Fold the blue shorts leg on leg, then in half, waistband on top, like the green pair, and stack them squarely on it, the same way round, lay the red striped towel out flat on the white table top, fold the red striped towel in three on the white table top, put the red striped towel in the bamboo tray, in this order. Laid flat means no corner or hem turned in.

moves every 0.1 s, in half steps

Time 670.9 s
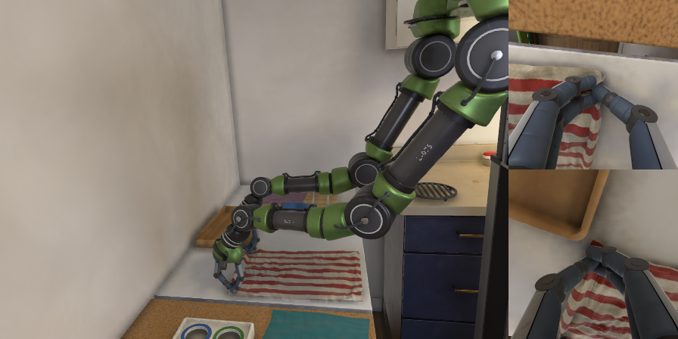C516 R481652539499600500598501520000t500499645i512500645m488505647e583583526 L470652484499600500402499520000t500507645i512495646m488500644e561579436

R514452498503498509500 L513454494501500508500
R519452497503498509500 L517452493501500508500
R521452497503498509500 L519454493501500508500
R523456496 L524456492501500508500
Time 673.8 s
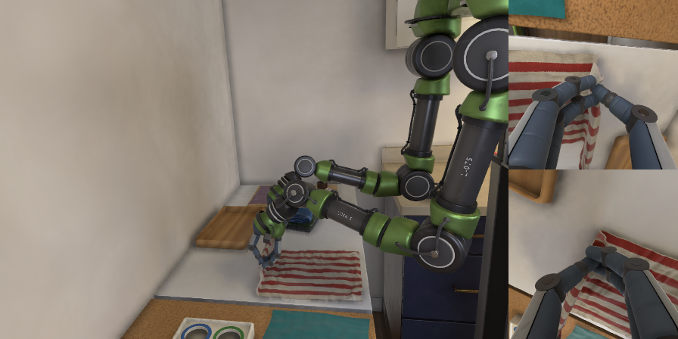C516 R509631533479598505595519525000t500499645i512500645m488505647e619594519 L497631479479598505404478520000t500507645i512495646m488502644e592593420

R563502488503498509500 L561502488501500508500
R563506488503498509500 L561504488501500508500
R561510488503498509500 L561510488503500509500
R560512490503498509500 L559514487503500509500
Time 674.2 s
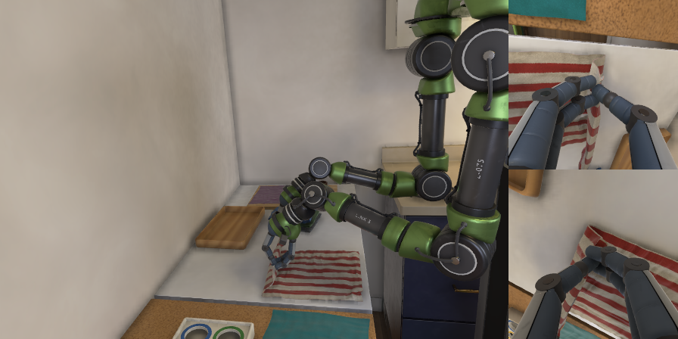C516 R518632531474597506594523527000t500499645i512500645m488505647e631594517 L506632477474597505405474520000t500507645i512495646m488502644e600594414

R558518489503498509500 L557518487503500509500
R556520491503498509500 L553520488501500508500
R552524490503498509500 L551524488501500508500
R548528490503498509500 L548528490501500508500
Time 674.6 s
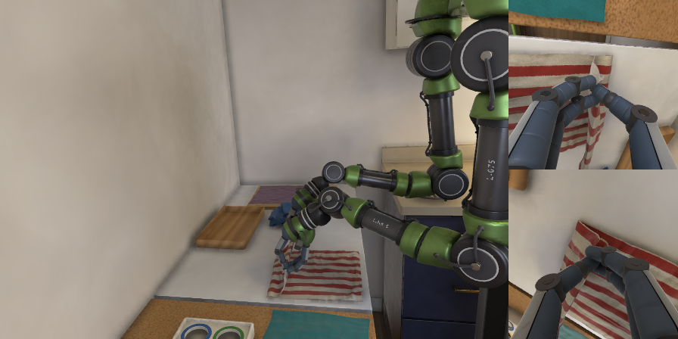C516 R525634530470595506592527528000t500499645i512499645m488505647e642593514 L513634476471595506407470519000t500507645i512495646m488502644e607595408

R546532491503498507500 L546532489503500509500
R544534493503498509500 L542534491503500509500
R539536494503498509500 L538536492503500509500
R535538494503498509500 L534540491503500509500
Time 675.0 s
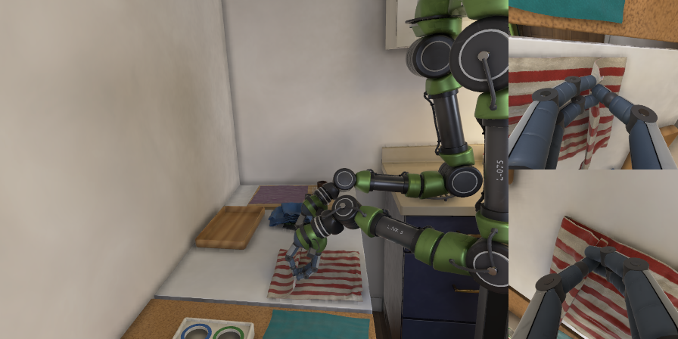C516 R532640529466594507591531529000t500499644i512499645m488505647e651591513 L521640474466594507408465519000t500507645i512495646m488502644e611594402

R531540495503498509500 L529542495501500508500
R525542496503498509500 L525542494501500508500
R519540497 L519540497501500508500
R514538498503498507500 L515538496501500506500
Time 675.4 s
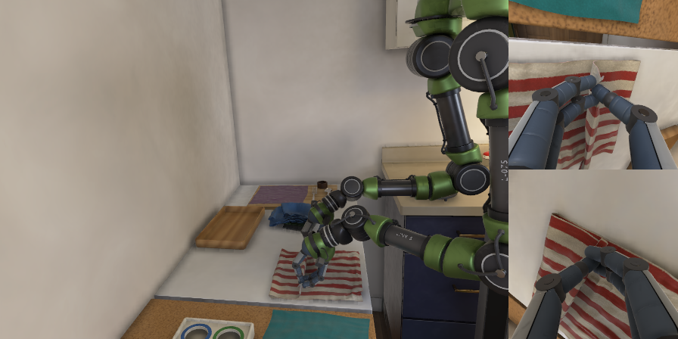C516 R536646528462592508589534531000t500499644i512499645m488505647e656590511 L524646474462592508410461519000t500507645i512495646m488502644e613593398

R510532500 L511534498501500506500
R508528499503500505500 L507528497
R504522501501500504500 L504522499501500504500
R504518499 L502518498
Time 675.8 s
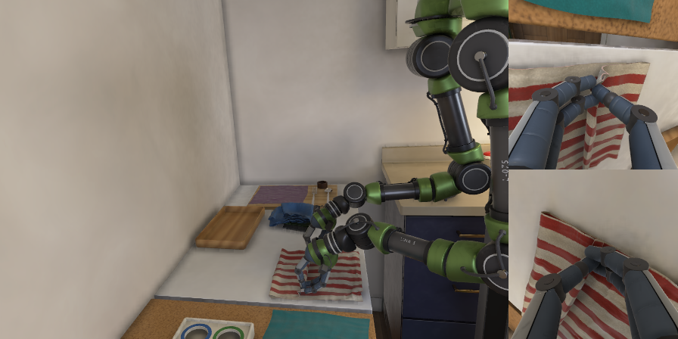C516 R537651528460591509588536531000t500499644i512499645m488505647e658589511 L525651474459591509411458519000t500507645i512495646m488502644e614593397

R502512500
hold
hold
hold
hold
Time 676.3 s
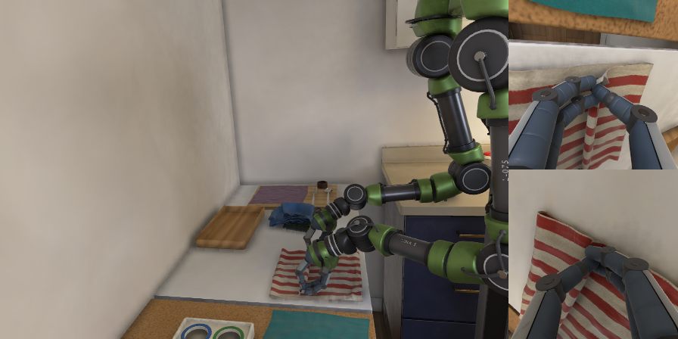C516 R537652528459591509588536531000t500499644i512499645m488505647e658589511 L525652474459591509411458519000t500507645i512495646m488502644e614593397

R500500500499498494500t500524483i500485490m500478487 L500500498499498492500t500474484i500520489m500514492
R500500500496498485500t500508493i500499497m500492494 L500500498497498483500t500489492i500507495m500500497
R500500500496500475500t500487500i500515501m500509499 L500500498494498475500t500507499i500491500m500484502
R502500502493500468500t500480501i500518502m500515500 L500502498493500468500t500514501i500485501m500481503
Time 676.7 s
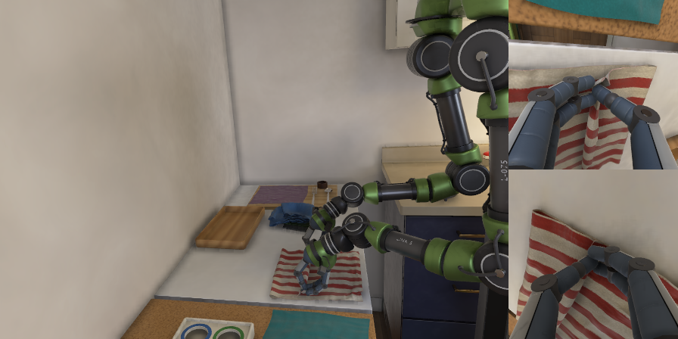C516 R537652528466594507590530531000t500494643i512505644m488508645e656590511 L526652473467594507408466519000t500509643i512492645m488494644e613594398

R504498503493500466500t500479502i500518502m500516501 L502500500493500466500t500517502i500484501m500479503
R505498505493500466500t500488502i500511502m500510501 L504500501493502466500t500510502i500491501m500489502
R507498505493500468500t500496501 L508498499493502468500
R511500506495502471500m500501500 L511500498493500470500
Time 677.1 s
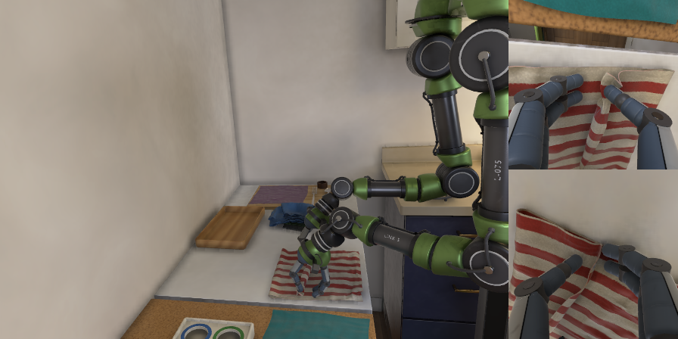C516 R538652529483599504594515531025t500478646i512520647m488520646e649592513 L526652473484599503403483520025t500522646i512480647m488480647e610594403

R515500505494502473500t500501500 L514500498494500473500t500499500
R515500505494500473500 L515500496494500475500
R518500503496500477500 L517498497496500477500
R518500503497500481500 L519498495497500481500
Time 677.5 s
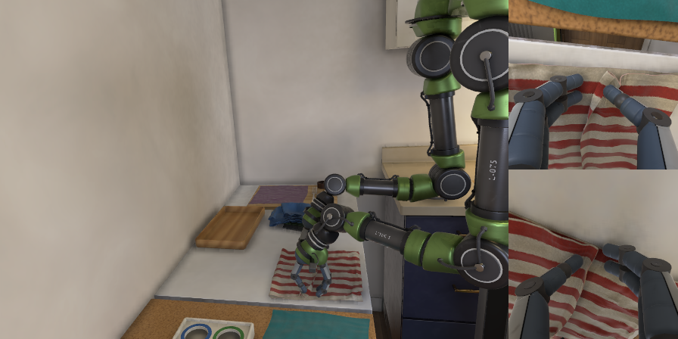C516 R541652529497600501595503530024t500479646i512520647m488520646e643593513 L529653473497600501402497520025t500521646i512479647m488479647e608594406

R522500502498500488500 L519500495498500488500
R522498502499500492500 L521498493
R524498500 L523500494499500496500
R525498498501500496500 L524498492499500496500
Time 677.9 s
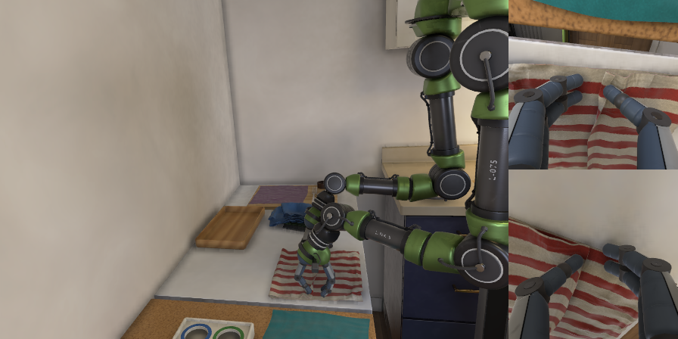C516 R544652530501600500595499530024t500479646i512520647m488520646e643593513 L532653472501600500402501520025t500521646i512479647m488479647e608594406

R527500498 L524500492
R527500498501500496500 L524500492499500496500
R525500498 L526500492
R525498498503500496500 L526498492499500496500
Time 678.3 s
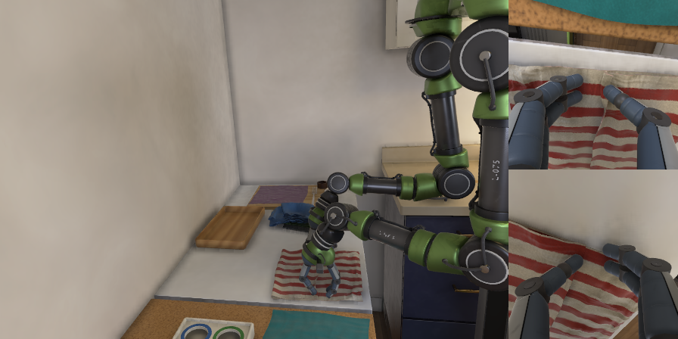C516 R548653529503600501595497530024t500479646i512520647m488520646e646592513 L536653471504600499402504520025t500521646i512479647m488479647e609594405

R525498496 L523498494
R525498496503500496500 L521498493
R523494496 L521496493500500498500
R521490497 L521490493
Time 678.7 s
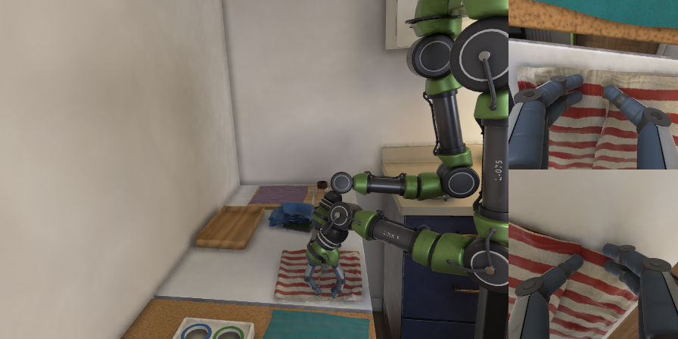C516 R551652529505600502595495530024t500479646i512520647m488520646e649592512 L539652470505600499402505520025t500521646i512479647m488479647e611594403

R519480495 L519480495
R519474495 L519472497
R517468497 L517468497
R513468496 L515470496
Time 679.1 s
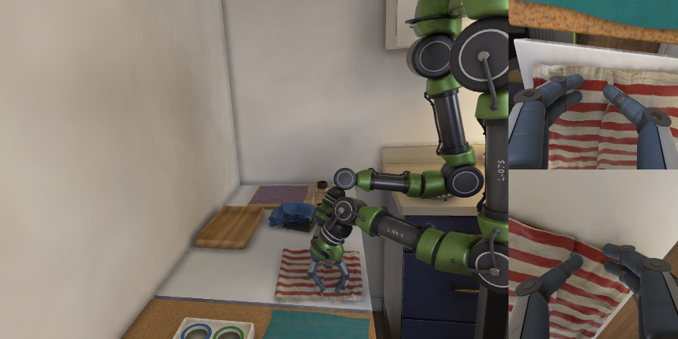C516 R554648529505600502595495530024t500479646i512520647m488520646e651591511 L541648469505600499402505520025t500521646i512479647m488479647e612594401

R509476497 L511478498
hold
hold
hold
hold
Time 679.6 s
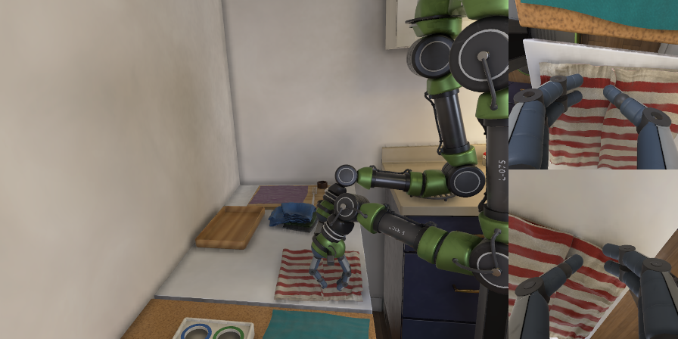C516 R555646528505600502595495530024t500479646i512520647m488520646e652591511 L542646469505600499402505520025t500521646i512479647m488479647e612594400

hold
R509500495 L506498499
R516500490500502502500 L512498498
R525500486500506502500 L523498496500500502500
R532498479500508502500 L531500495
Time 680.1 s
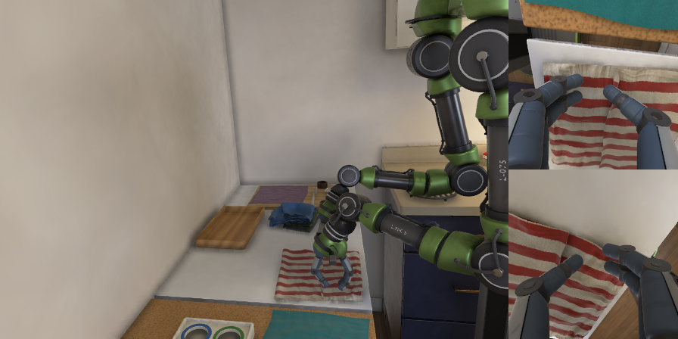C516 R557646527504600502596495528024t500479646i512520647m488520646e654590511 L544646469505600499402505520025t500521646i512479647m488479647e613594399

R538498476500510502500 L539500494
R545500473497512504500 L544500493500500502500
R545500473497514504500 L544500493501500504500
R545502473497514504500 L541500495
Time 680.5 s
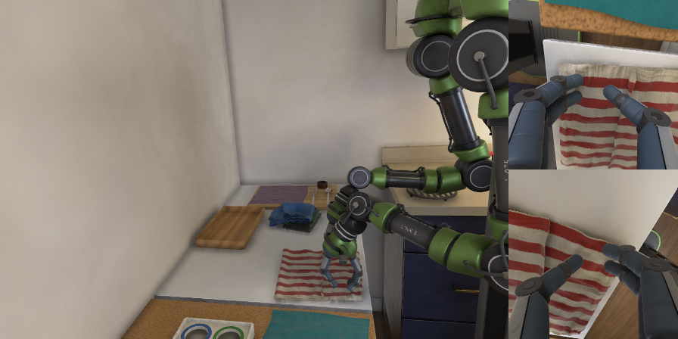C516 R562646523503600501597497523024t500479646i512520647m488520646e662587511 L550646468504600499402504520025t500521646i512479647m488479647e615593395

R541502474499516504500 L539502494501500504500
R538502478499516504500 L535502496
R533502481499516504500 L531502495501500504500
R527502486499514504500 L527504494
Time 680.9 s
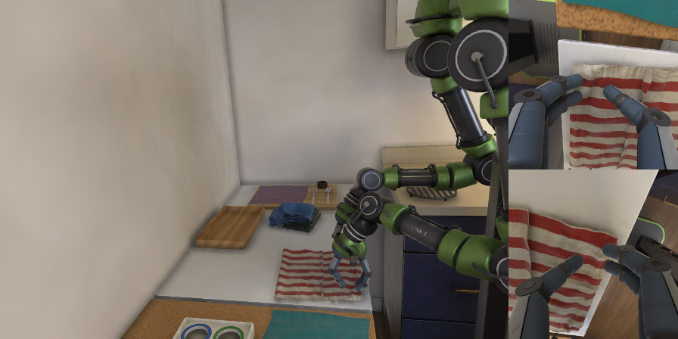C516 R569647520501600500599499514024t500479646i512520647m488520646e670584512 L556647467501600500402501520025t500521646i512479647m488479647e616592390

R524508490 L523506496
R520512491500508502500 L521512495
R517520495 L517518497
R515526496 L515526496
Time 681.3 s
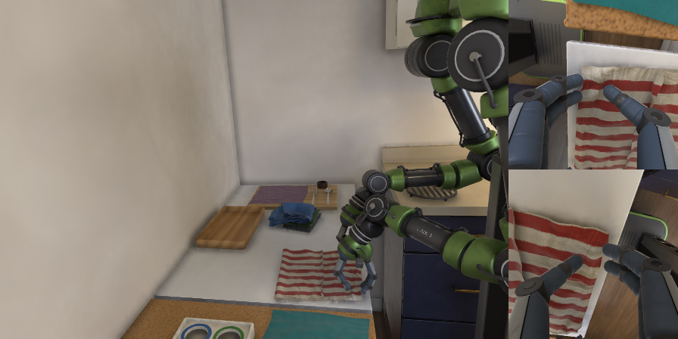C516 R571648518500600500600500510024t500479646i512520647m488520646e674582514 L558648467500600500402500520025t500521646i512479647m488479647e617591388

R511528498 L511528498
R506526499 L506526499
R502522498 L502520498
R502516500 L502516498
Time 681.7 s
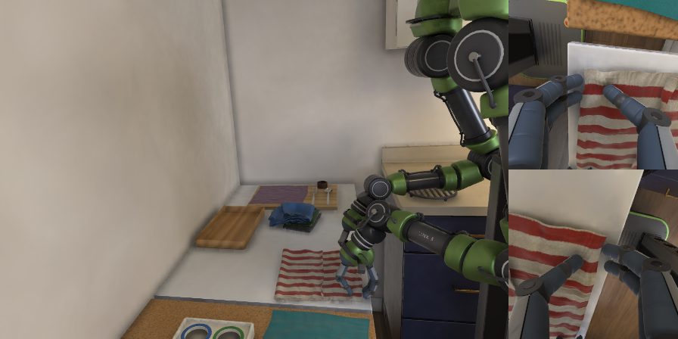C516 R573653518500600500600500509024t500479646i512520647m488520646e675581514 L560652466500600500402500520025t500521646i512479647m488479647e616591387

R500512500 L500512500
L500508500
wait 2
Lt500501500
hold
Rt500499500
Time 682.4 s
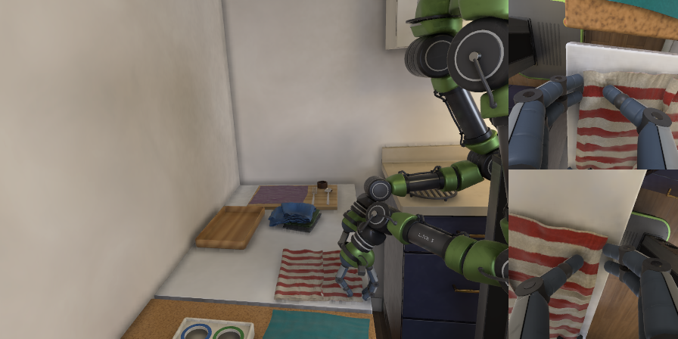C516 R573654518499600500600501509024t500479645i512520647m488520646e675582514 L560653467500600500402500520024t500521645i512479647m488480647e616591387

hold
Rt500504500i500495500m500496500 Lt500497500i500504500m500505499
R500504500 Lt500496500i500505500m500506499
R498504500t500504500i500495500m500496500 L498502500i500505500m500506500
R496504499t500504500i500494500m500496500 L496502501t500496500i500505500m500505500
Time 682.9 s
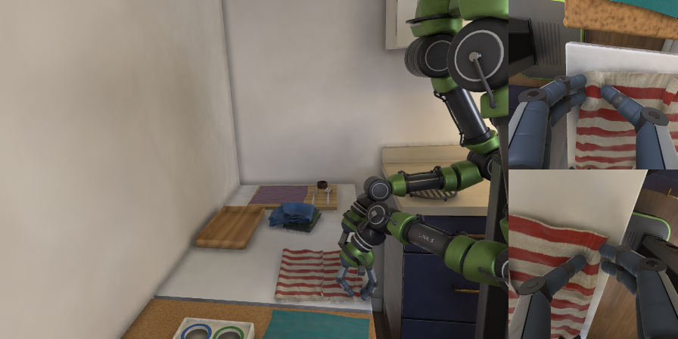C516 R572654518499600500600501509015t500483645i512515647m488517646e675582514 L559653467500600500402500520016t500517645i512484647m488485647e616591387

R494504499t500504500i500495500m500496500 L494502501t500496500i500505500m500505500
R494504499t500504500i500495500m500496500 L494502501i500505500m500505500
R494504499t500504500i500495500m500496500 L494502501t500496501i500505500m500505500
R494502499t500504501i500495500m500496500 L494502501i500505500m500505500
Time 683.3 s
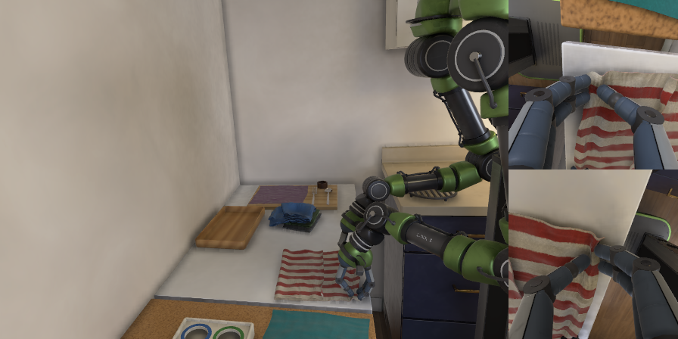C516 R571654518500600500600501509005t500488645i512509647m488512646e674582515 L558653467500600500402500520006t500513645i512489647m488490647e616591388

R494502499i500495500m500495500 L494502501t500496501i500506500m500506500
R494504499t500504500i500495500m500495500 L494504501t500495500i500507499m500506500
R494504499t500505500i500494500m500495500 L492504501t500494500i500508499m500506500
Rt500505500i500494499m500495500 Lt500496499i500503498m500506499
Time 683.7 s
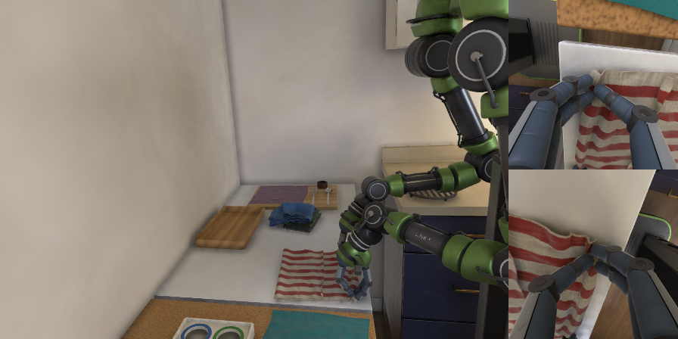C516 R570653518500600500600500509000t500492646i512506648m488508647e673583515 L557653467500600500402500520000t500509646i512491648m488494648e616591388

Rt500500499i500494499m500494500 Lt500488494i500512495m500511495
Rt500500499i500497498m500493499 Lt500476486i500522489m500520489
Rt500503499i500496498m500498499 Lt500470480i500527486m500525485
Rt500515494i500489495m500491495 Lt500475484i500521488
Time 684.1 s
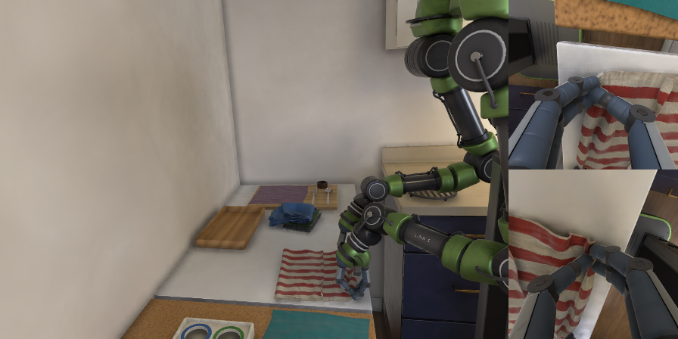C516 R570653518500600500600500509000t500491646i512505647m488506647e672583515 L557654467500600500402500520000t500503643i512499645m488499646e616592389

Rt500525487i500480490m500483490 Lt500476484m500522487
Rt500531480i500474485m500476486
hold
hold
R500494500498500498500 L500492500
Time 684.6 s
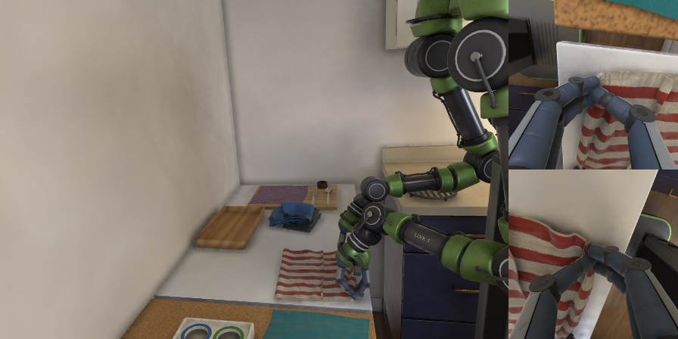C516 R570654518500600500600500509000t500494645i512503646m488506647e672583515 L557654467500600500402500520000t500503643i512499645m488499646e616592389

R500486500 L498484500500500498500
R496472499499498496500 L496472499499500496500
R492464501499498494500 L492464501499498494500
R488458500499498492500 L488458502499498494500t500480486m500518488
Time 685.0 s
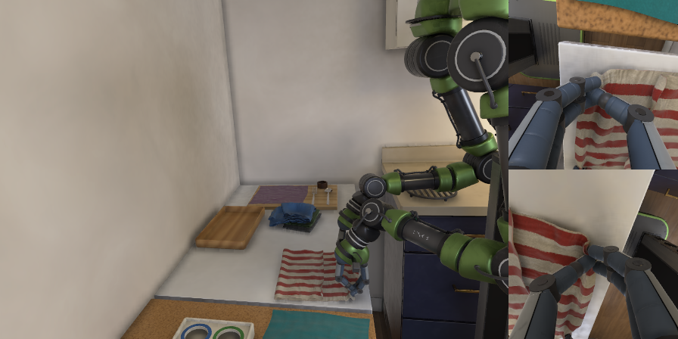C516 R569651518502600499599498510000t500494645i512503646m488506647e671584515 L556650467502600500402502520000t500500641i512500644m488502645e616592390

R483458503499498492500 L483458503497498491500
R479460505497498491500 L479460503497500491500
R475462504497498491500 L477464504497500491500m500518489
R475468504 L477470504m500517489
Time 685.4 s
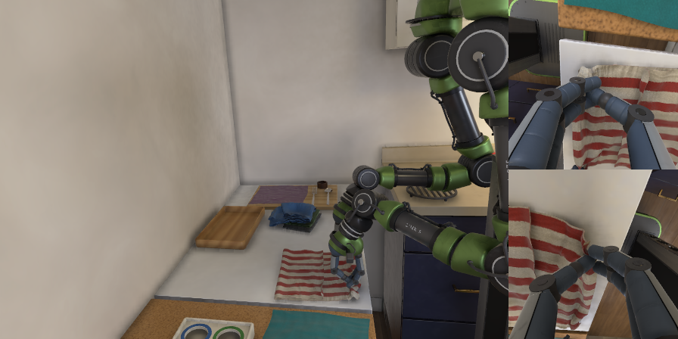C516 R567644518506600498599494511000t500494645i512503646m488506647e667586514 L554644468506600498402507519000t500500641i512501644m488502644e615593394

R477476502499498494500 L479476503499500496500
R486484502 L486484502t500484490i500514492m500513492
Lt500490494i500509495m500508495
L498496500t500496497i500504498m500503498
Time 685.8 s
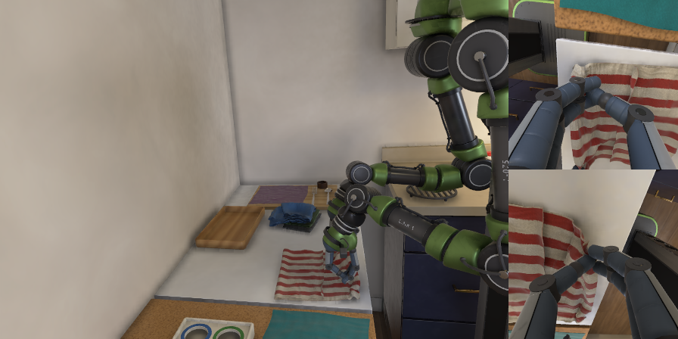C516 R564641519509600498599491512000t500494645i512503646m488506647e662588514 L551641468508600498402509519000t500500641i512500644m488501644e614593396

R500498500 Lt500502500i500499500m500499500
Lt500505502i500497502m500496502
Li500497501
Lt500504502
Lt500504501i500498501m500497501
R500500500 Li500498501
L502500500t500504501
Lt500504501m500496501
R500500500 Li500497501
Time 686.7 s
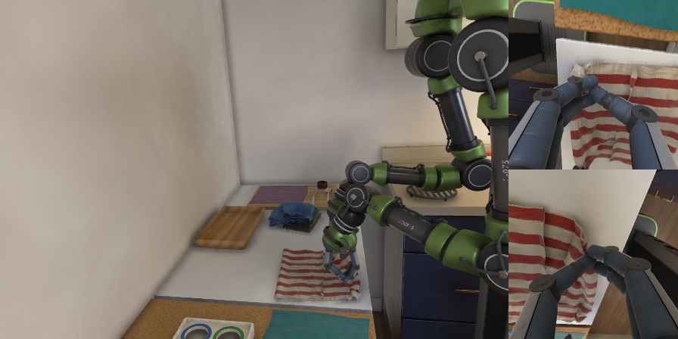C516 R563641519509600498599491512000t500494645i512503646m488506647e662588514 L551641468508600498402509519000t500504642i512497646m488499645e614593397

L500500500t500504501
hold
L500500500t500504501m500496501
hold
L502500500t500502501i500499500m500498500
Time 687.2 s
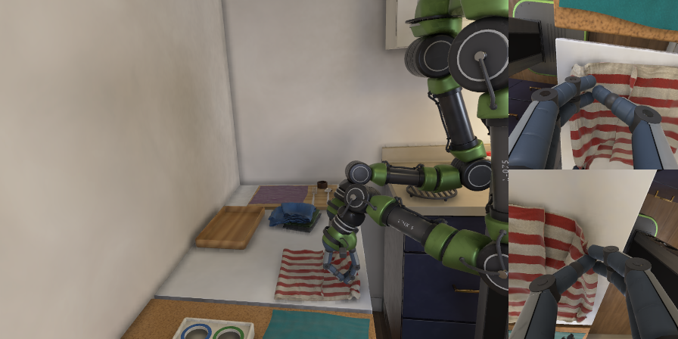C516 R563641519509600498599491512000t500494645i512503646m488506647e662588514 L551641468508600498402509519000t500507643i512495646m488495646e614593397

L506500501t500509502i500491501m500490501
L512502500502500502500t500517502i500483501m500482501
L516504501501500504500t500517502i500482501m500481501
L520508499501500508500i500487500m500487500
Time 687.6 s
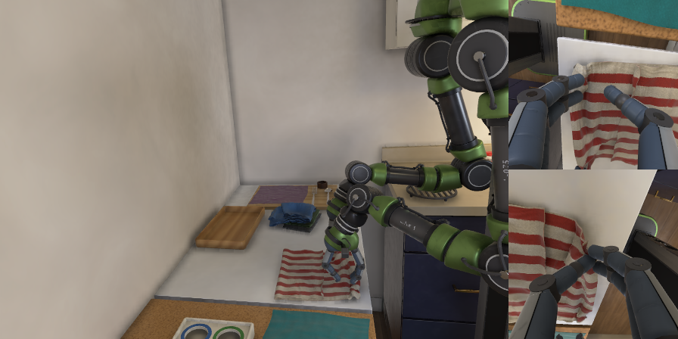C516 R563641519509600498599491512000t500494645i512503646m488506647e662588514 L552642468507600498402507519028t500524645i512479647m488478647e614593396

L522512500503500509500
L522514500503502509500i500498499m500498499
L520516501503502509500
L516518499503502509500
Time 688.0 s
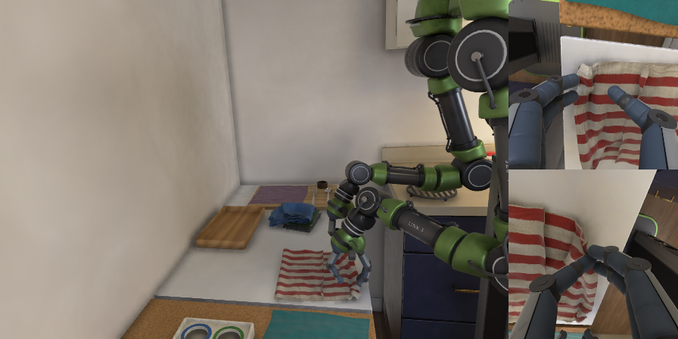C516 R563641519509600498599491512000t500494645i512503646m488506647e662588514 L555643468503600499402503520035t500526645i512475647m488475647e615592392

L512522498501500506500t500499500m500501500
L511524498
L508528499
L506530499
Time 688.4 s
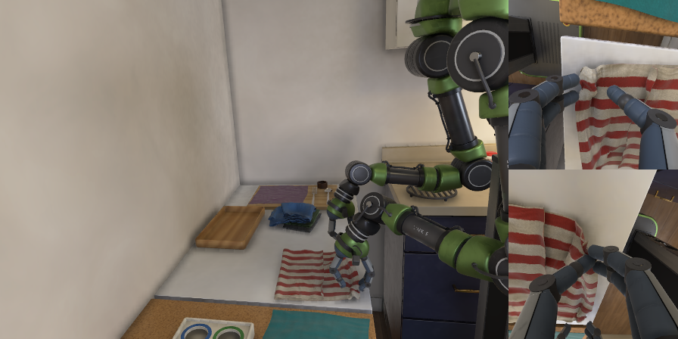C516 R563641519509600498599491512000t500494645i512503646m488506647e662588514 L557648468500600500402500520033t500526645i512475646m488475647e616592390

L504530499
L504528499
L502526500
L502522500
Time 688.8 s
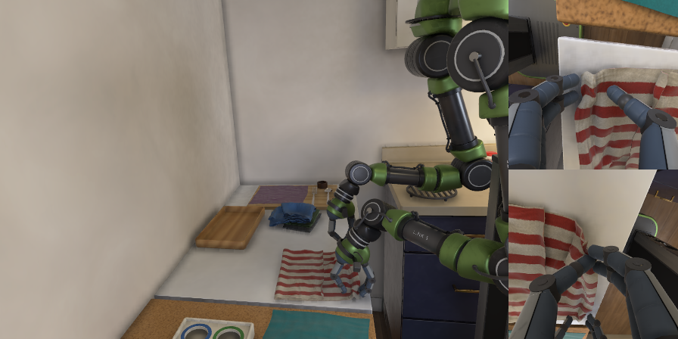C516 R563641519509600498599491512000t500494645i512503646m488506647e662588514 L557652468500600500402500520033t500526645i512475646m488475647e616592389

L500516500
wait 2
L502504498
hold
Lt500501501
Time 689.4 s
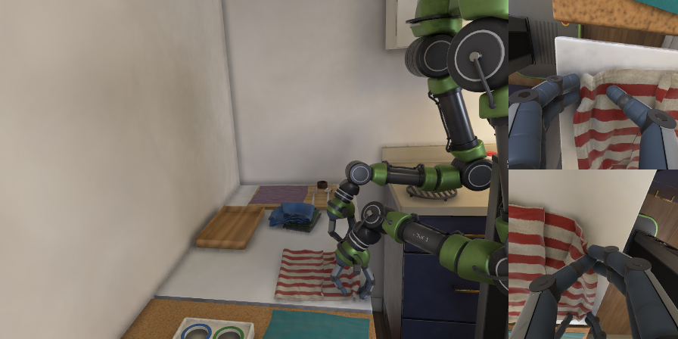C516 R563641519509600498599491512000t500494645i512503646m488506647e662588514 L557654468500600500402500520033t500525645i512475646m488476647e616592390

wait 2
L500504500t500496500i500505500m500505500
Lt500495500
L498504500i500505500m500505500
L498504500t500496500i500505500m500505500
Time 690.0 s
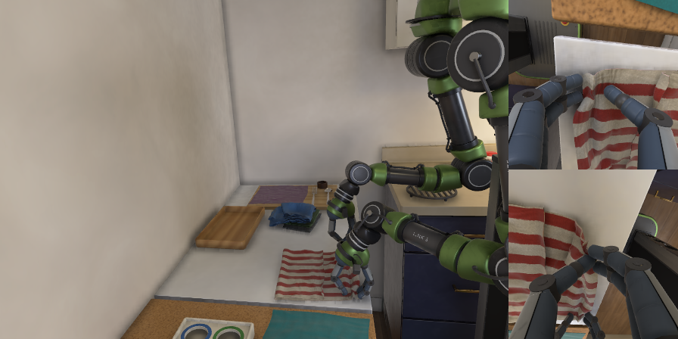C516 R563641519509600498599491512000t500494645i512503646m488506647e662588514 L557654468500600500402500520025t500522645i512479646m488479647e616592390

Lt500496500i500505500m500505500
L498504500t500496500i500505500m500505500
Lt500496500i500505500m500505500
L498502500t500496501i500505500m500505500
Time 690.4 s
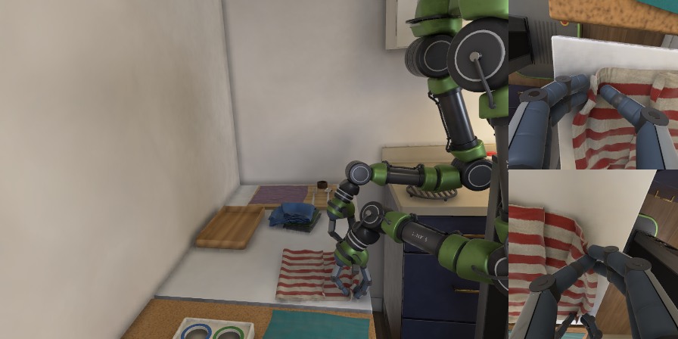C516 R563641519509600498599491512000t500494645i512503646m488506647e662588514 L556654469500600500402500520016t500517645i512485647m488485647e615592390

L496502499i500505500m500505500
Lt500496501i500505500m500505500
L496504499t500495500i500505500m500505500
Lt500495500i500505500m500505500
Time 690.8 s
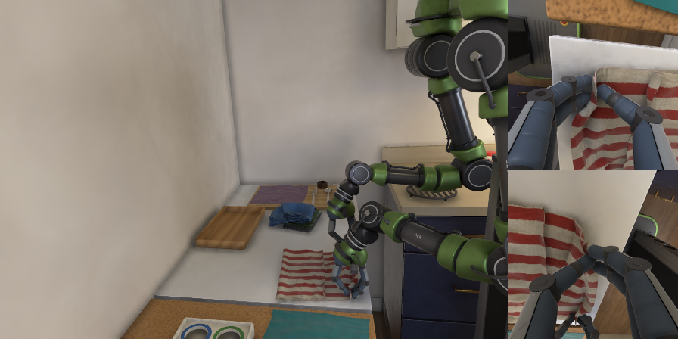C516 R563641519509600498599491512000t500494645i512503646m488506647e662588514 L555653469500600500402500520004t500512645i512491647m488491647e615592391

Lt500495500i500505500m500505500
Lt500496500i500505500m500506500
Lt500501500i500506499m500507499
Lt500498500i500503499m500503499
Lt500486494i500511495m500511495
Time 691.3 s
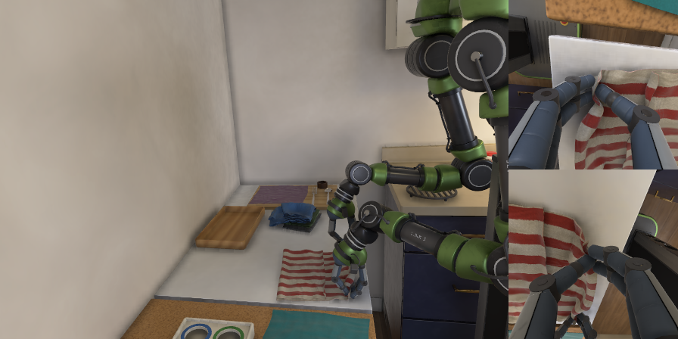C516 R564641519509600498599491512000t500494645i512503646m488506647e662588514 L555653469500600500402500520000t500511646i512494648m488494648e615592391

Lt500475486i500519489m500519489
Lt500468480i500526485m500526485
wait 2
L500500498
R500498500 L500496498
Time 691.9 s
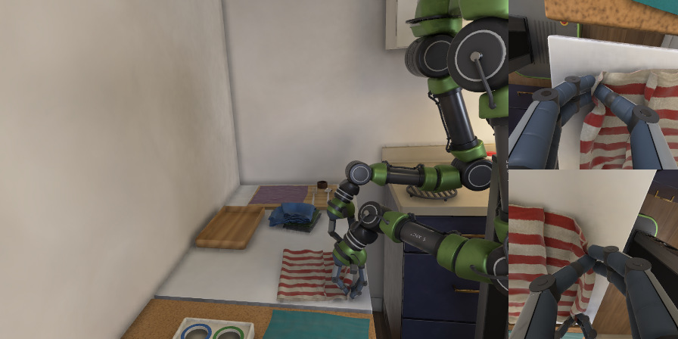C516 R563641519509600498599491512000t500494645i512503646m488506647e662588514 L555653469500600500402500520000t500509645i512494647m488495647e615592391

R498498500 L500490498498500498500
R496496499 L498484500499500496500
R496496501 L496478499
R494494501 L494474501499500496500
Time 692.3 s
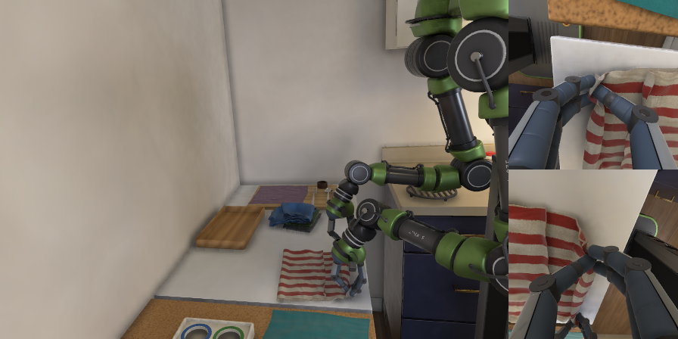C516 R563641519509600498599491512000t500494645i512503646m488506647e661588514 L555651469502600499402502520000t500507645i512494647m488496647e615592392

R494494501498500498500 L492472501499500494500
R489492502 L490470500499500494500
R488490502 L486468502499500494500
R483488503500498498500 L479466503499498492500
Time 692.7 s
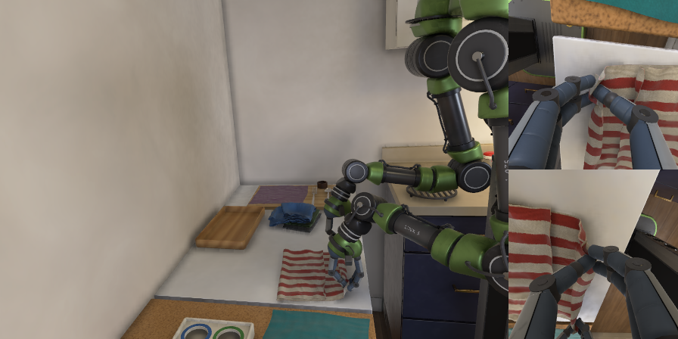C516 R561640519510599497599491512000t500494645i512503646m488506647e659589514 L553647469505600499402505520000t500507645i512494647m488496647e615593394

R479488505501498496500 L473466504497498491500
R477488504499498496500 L469466505497498491500
R471488505499500496500 L465468506497500491500
R471488505499500494500 L461472506497500491500
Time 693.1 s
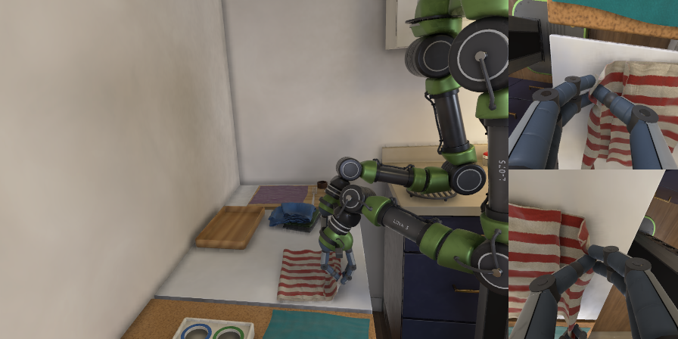C516 R557638520512599497599488513000t500494645i512503646m488506647e654591514 L548642470510599498402510519000t500507645i512494647m488496647e613594399

R466488507499498494500 L456476507497500491500
R465488506499498494500 L454480507497500491500
R463490506499498496500 L456484507499500492500
R463492506499498496500 L456488507499498494500
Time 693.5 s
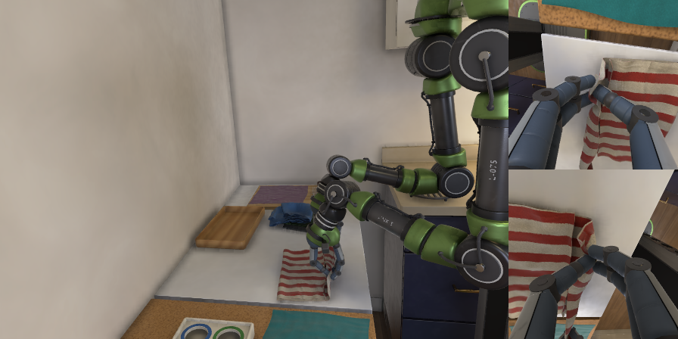C516 R552636521515599496598485514000t500494645i512503646m488506647e646593515 L541639471515599497403515519000t500507645i512494647m488496647e608594406

R465496506499498496500 L460492508499498494500
R462496508499500494500 L461494506499498494500
R462500508499500494500 L463498506499500494500
R462500508499500494500 L465500506499500494500
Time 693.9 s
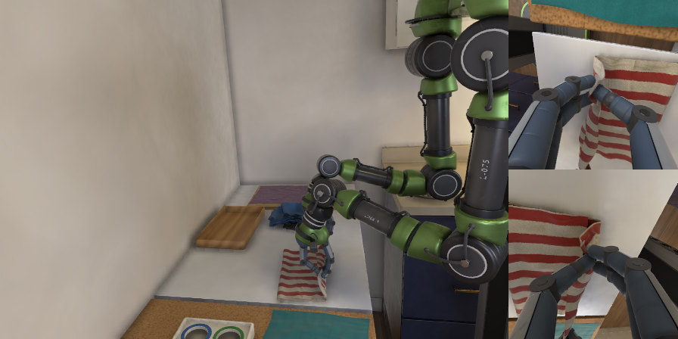C516 R546636523518598496597482514000t500494645i512503646m488506647e638594516 L535638472518598496403519518000t500507645i512494647m488496647e603595411

R465504506499498496500 L467502505
R465504506499498496500 L469504505499500496500
R465508506499498496500 L469506505499500496500
R465510506499498494500 L469508505497500493500
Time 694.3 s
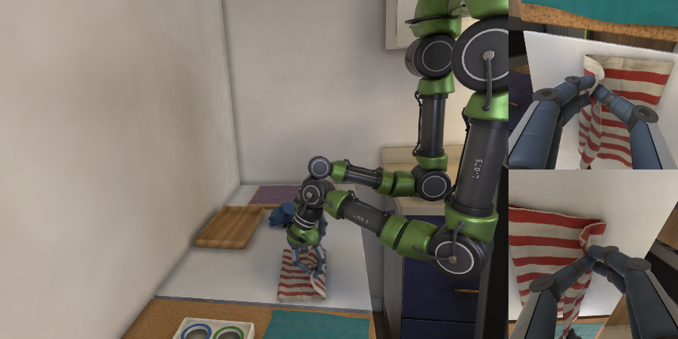C516 R541637524521598495597480515000t500494645i512503646m488506647e630594517 L530639473521598495404521518000t500507645i512494647m488496647e599594415

R465512506499498494500 L469510505
R465514506499498494500 L471512505499498494500
R467516505497498495500 L473514504499498494500
R469518505497500495500 L473516502499498494500
